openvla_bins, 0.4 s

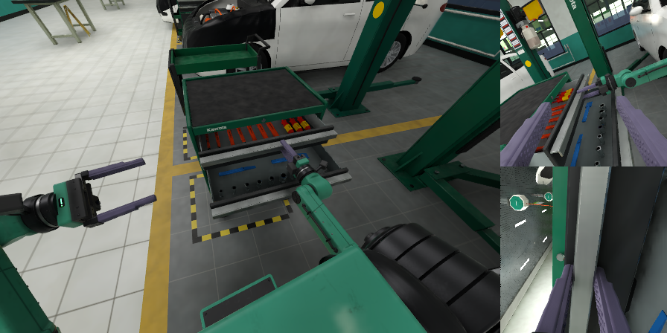R 132 -84 692, -40 -70 59, 0 64 77, 24. L -230 30 369, 87 -33 37, 45 85 -29, 80. Camera 1327, 0 -64 -77

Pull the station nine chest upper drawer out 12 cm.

133 141 117 128 128 128 3 129 129 127 128 128 128 255
